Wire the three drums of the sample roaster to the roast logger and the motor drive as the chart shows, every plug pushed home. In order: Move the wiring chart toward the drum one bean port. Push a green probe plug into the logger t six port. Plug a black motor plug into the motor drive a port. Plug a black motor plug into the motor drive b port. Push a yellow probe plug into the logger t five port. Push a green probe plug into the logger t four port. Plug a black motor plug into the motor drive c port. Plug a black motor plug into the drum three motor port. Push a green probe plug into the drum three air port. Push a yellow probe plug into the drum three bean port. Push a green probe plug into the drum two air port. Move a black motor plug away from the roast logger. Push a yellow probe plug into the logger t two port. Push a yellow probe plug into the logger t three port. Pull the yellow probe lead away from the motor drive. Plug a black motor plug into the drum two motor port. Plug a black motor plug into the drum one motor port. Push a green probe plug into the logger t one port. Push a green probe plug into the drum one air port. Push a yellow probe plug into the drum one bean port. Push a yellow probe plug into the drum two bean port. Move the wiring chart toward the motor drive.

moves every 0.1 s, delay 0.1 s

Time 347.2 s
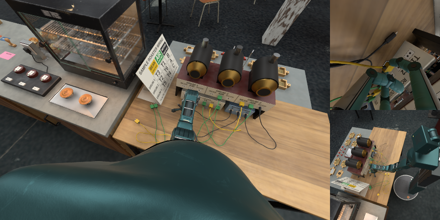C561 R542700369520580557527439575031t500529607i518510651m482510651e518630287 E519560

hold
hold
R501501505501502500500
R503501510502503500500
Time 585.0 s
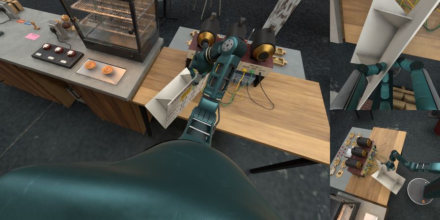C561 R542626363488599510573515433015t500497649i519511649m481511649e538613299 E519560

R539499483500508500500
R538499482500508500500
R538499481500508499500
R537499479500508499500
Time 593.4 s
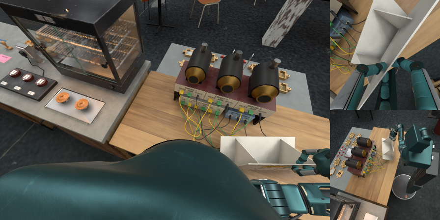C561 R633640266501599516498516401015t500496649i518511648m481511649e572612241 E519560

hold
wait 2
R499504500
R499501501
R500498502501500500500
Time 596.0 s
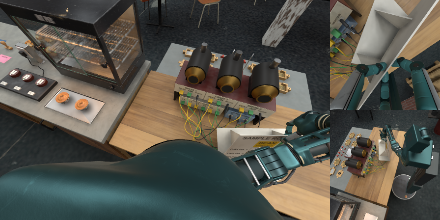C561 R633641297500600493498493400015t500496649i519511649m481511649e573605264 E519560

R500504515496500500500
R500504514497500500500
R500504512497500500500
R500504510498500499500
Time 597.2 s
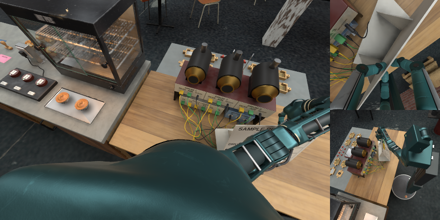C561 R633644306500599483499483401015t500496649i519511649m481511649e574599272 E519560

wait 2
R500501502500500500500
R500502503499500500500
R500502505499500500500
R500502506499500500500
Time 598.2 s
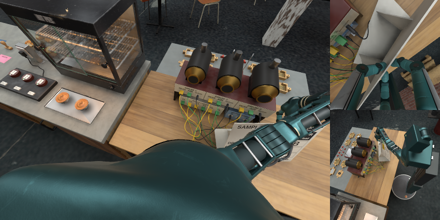C561 R633645309500598479499479402015t500496649i519511649m481511649e574596275 E519560

R500503506499500500500
R500502506499500500500
R500502506499500500500
R500502505
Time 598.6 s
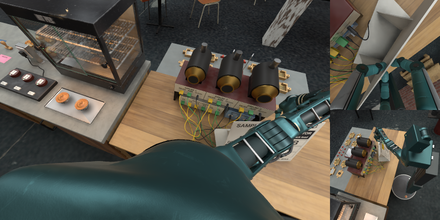C561 R633646311500597476499476403015t500496649i519511649m481511649e574593278 E519560

R500503504500500500500
R500503504
R500503503500500500500
hold
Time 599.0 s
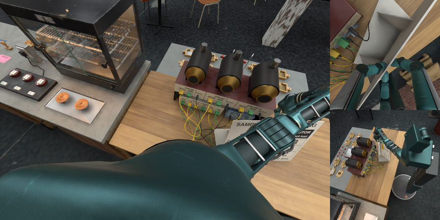C561 R633646313500597475499475403015t500496649i519511649m481511649e575591279 E519560

R499502501500500500500
hold
hold
Rt500510493i503501499m498501499
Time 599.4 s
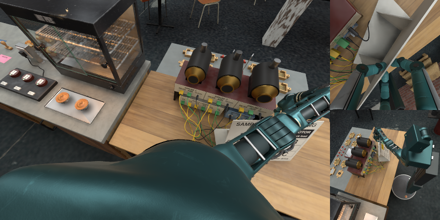C561 R633646313500597475499475403015t500496649i519511649m481511649e575591279 E519560

Rt500490498i510506500m490506500
Ri508505499m492505499
Rt500490498i509505499m491505499
R500501500t500486500i510506499m491505498
Rt500482502i512507500m490506499
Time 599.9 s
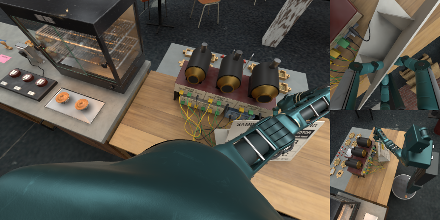C561 R633647313500597475499475403040t500483647i530517647m470517647e574592279 E519560

Rt500486503i514508501m487507500
Rm485509501
Rt500497502i506503501m490506502
Rt500497502i502501502m497502503
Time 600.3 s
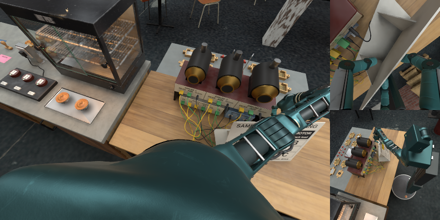C561 R633647313500597475499475403072t500469650i543525648m455526648e574592279 E519560

Rt500497502i501500503m501499503
Ri500500503m502499503
Rt500498501m502499502
R500499500t500499501
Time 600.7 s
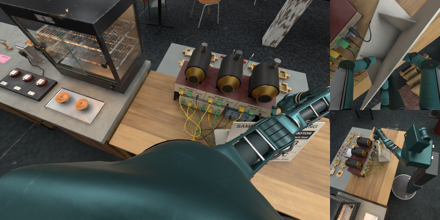C561 R633647313500597475499475403074t500466652i544525652m456526652e574592279 E519560

R500494501
R500489503
R500483505
R500478506i500500501
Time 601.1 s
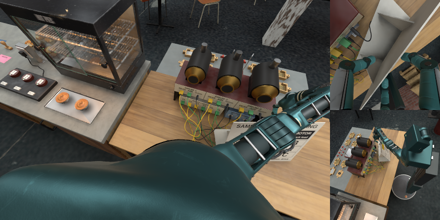C561 R633643314500597475499475403074t500465652i544525652m457525652e575590279 E519560

R500472508
R499470507499500500500
R497469500
R495472492499500500500
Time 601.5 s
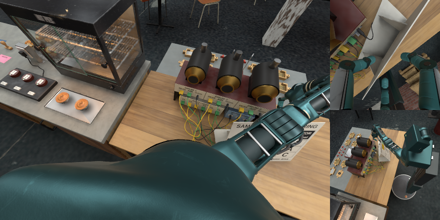C561 R632631316500597475499475403074t500465652i544525653m457525652e576585281 E519560

R494478483498500500500
R493484479497500500500
R493490479
R493494482498501501500
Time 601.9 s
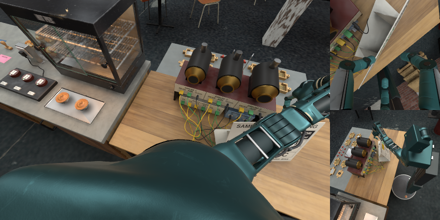C561 R630623308501596472499472404074t500465652i544525653m457525652e575589279 E519560

R495496486
R496497490498500501500
R498498493
R498499495
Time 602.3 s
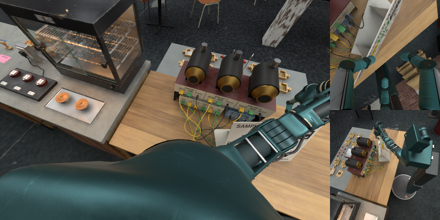C561 R628622303500595470498470405074t500465652i544525653m457525652e575592277 E519560

R499500497
hold
hold
hold
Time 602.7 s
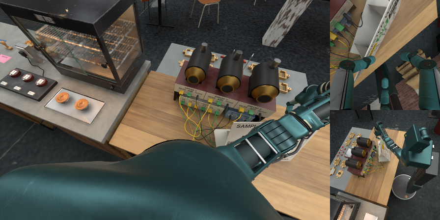C561 R628622302500595470498470405074t500465652i544525653m457525652e575592276 E519560

hold
hold
hold
hold
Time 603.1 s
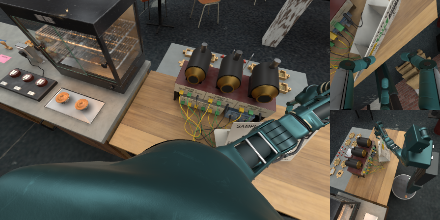C561 R628622302500595470498470405074t500465652i544525653m457525652e575592276 E519560

hold
hold
hold
hold
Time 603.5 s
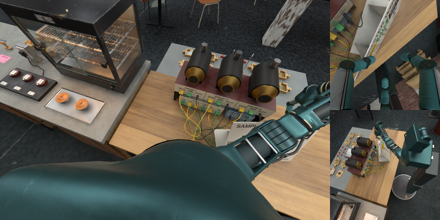C561 R628622302500595470498470405074t500465652i544525653m457525652e575592276 E519560

done
